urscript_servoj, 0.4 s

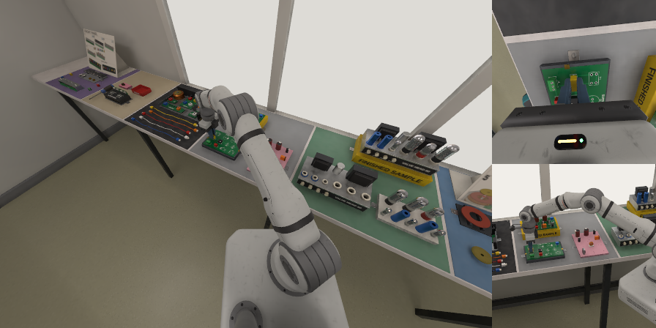R joints -29 59 59 0 62 -32, 679 337 47, 1 0 -100, 87 -49 1, 10. Torso joints 522. Base. Head 0 53. Camera -8 147 684, 61 0 -80, 0 -100 0
servoj([-0.4994, 1.0262, 1.0270, -0.0060, 1.0843, -0.5577])
rq_move(231)
set_torso([0.522])
set_base([0.000, 0.000, 0.0000])
set_head([0.0003, 0.9242])

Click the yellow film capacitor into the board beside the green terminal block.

servoj([-0.4984, 1.0254, 1.0414, -0.0032, 1.0742, -0.5600])
rq_move(254)
set_torso([0.520])
